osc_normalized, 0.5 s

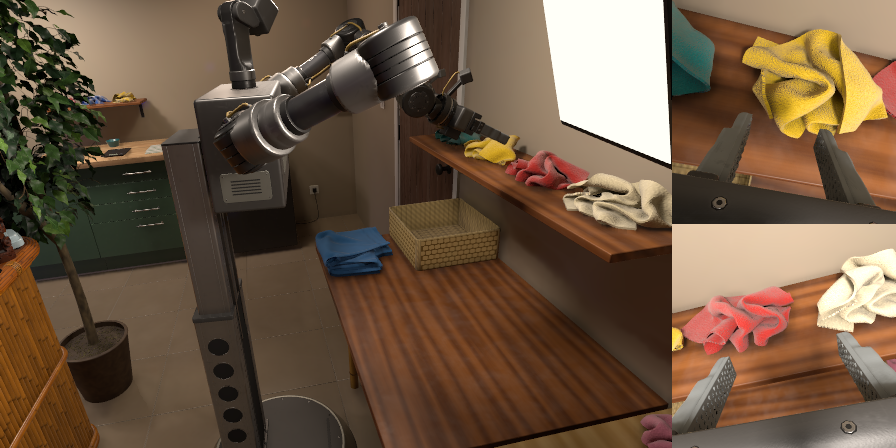R 617 -208 593, 88 9 -47, 10 -99 0, 88. L 666 202 544, 73 8 -68, 10 -99 0, 55. Base. Camera 201 -1174 822, 5 92 -40, 100 -8 -6

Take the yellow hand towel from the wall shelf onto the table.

[0.000, 0.000, 0.000, 0.000, 0.000, 0.000, -0.60, 0.029, -0.031, -0.022, -0.002, 0.024, -0.005, 0.00, 0.000, 0.000, 0.000]
